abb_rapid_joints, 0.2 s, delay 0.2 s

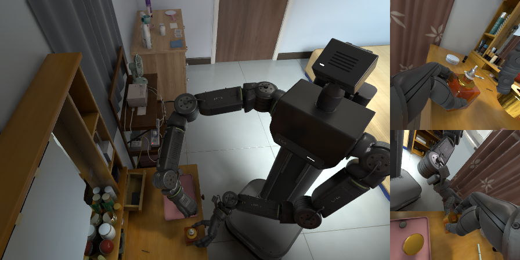R joints 84 46 -105 79 128 -60 -83, 516 -193 874, -1 -2 -100, -18 98 -2, 13, tips 13 22 104, 12 57 105, 6 38 53, -8 34 49, -18 34 44. L joints 29 -7 -70 64 -49 -64 166, 549 -131 795, 72 -57 -41, -62 -78 0, 52, tips 13 -10 105, 18 -75 107, 4 -74 106, -9 -75 102, -23 -72 92. Torso joints 727. Base. Camera 771 92 1805, -47 -46 -75, -70 72 0
T_ROB_R: MoveAbsJ [83.6,45.8,-105.1,79.1,127.7,-60.4,-82.7], vmax, fine, tool0;
T_ROB_R: g_MoveTo 12.8;
T_ROB_R: Set_thumb [13.1,22.0,104.4];
T_ROB_R: Set_index [12.2,57.2,104.9];
T_ROB_R: Set_middle [5.7,37.6,53.3];
T_ROB_R: Set_ring [-8.4,34.5,49.0];
T_ROB_R: Set_little [-18.1,33.8,44.0];
T_ROB_L: MoveAbsJ [28.6,-6.7,-70.3,63.8,-48.7,-64.1,165.9], vmax, fine, tool0;
T_ROB_L: g_MoveTo 52.2;
T_ROB_L: Set_thumb [12.9,-9.8,104.7];
T_ROB_L: Set_index [17.6,-75.2,107.0];
T_ROB_L: Set_middle [4.0,-74.1,106.0];
T_ROB_L: Set_ring [-9.3,-74.7,101.9];
T_ROB_L: Set_little [-22.5,-72.3,92.5];
Set_torso [727.3];
Set_base [0.0,0.0,0.0];

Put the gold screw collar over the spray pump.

T_ROB_R: MoveAbsJ [83.9,34.6,-104.2,68.7,129.2,-58.5,-77.7], vmax, fine, tool0;
T_ROB_R: g_MoveTo 0.2;
T_ROB_R: Set_thumb [14.1,40.3,98.6];
T_ROB_R: Set_index [14.9,39.2,99.2];
T_ROB_R: Set_middle [5.7,38.0,52.6];
T_ROB_R: Set_ring [-8.4,35.4,47.8];
T_ROB_R: Set_little [-18.2,35.2,42.7];
T_ROB_L: MoveAbsJ [28.7,-7.1,-70.5,62.8,-49.0,-63.9,166.4], vmax, fine, tool0;
T_ROB_L: g_MoveTo 37.1;
T_ROB_L: Set_thumb [12.1,-51.2,90.7];
T_ROB_L: Set_index [17.2,-62.9,107.6];
T_ROB_L: Set_middle [4.2,-53.3,102.7];
T_ROB_L: Set_ring [-8.4,-67.8,101.5];
T_ROB_L: Set_little [-23.6,-73.3,92.2];
Set_torso [728.5];
